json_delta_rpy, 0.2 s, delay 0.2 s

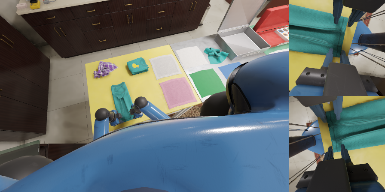R 291 -7 860, 0 26 -97, 100 2 1, 27. L 290 96 860, 0 -26 -97, -100 -3 1, 27. Base. Camera 86 -18 1647, 38 -13 -91, -31 -95 0

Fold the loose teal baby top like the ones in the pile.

{"right": {"position": {"x": 0.3, "y": 0.9, "z": -5.9}}, "left": {"position": {"x": -0.3, "y": -0.9, "z": -6.8}}}
